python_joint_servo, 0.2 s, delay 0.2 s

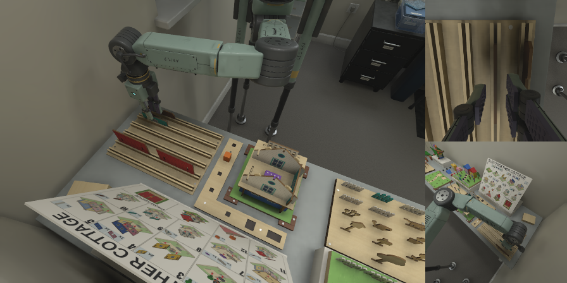R joints -22 105 88 103 74 89 9, 651 -253 70, 0 1 -100, -100 1 0, 24. Torso joints 607. Base. Camera 1004 153 621, -50 -24 -83, -43 90 -1
arm.servo_j([-0.379, 1.841, 1.542, 1.792, 1.300, 1.547, 0.164])
arm.gripper.move(0.024)
torso.move(0.607)
base.move(0.000, 0.000, 0.000)

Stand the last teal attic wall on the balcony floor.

arm.servo_j([-0.388, 1.818, 1.566, 1.813, 1.333, 1.512, 0.157])
